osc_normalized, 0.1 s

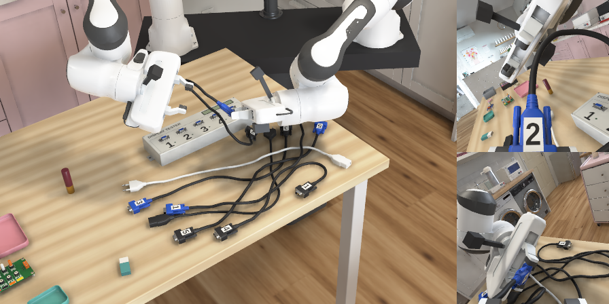R 807 -232 1025, 16 96 -21, 85 -25 -46, 47. L 786 -119 957, 21 -98 5, -86 -21 -46, 34. Camera 2045 -56 1852, -78 -5 -63, -2 100 -6

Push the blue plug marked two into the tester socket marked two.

[0.003, 0.002, -0.025, 0.013, -0.095, 0.055, -0.18, -0.005, 0.002, -0.001, -0.012, 0.015, -0.001, 0.99]
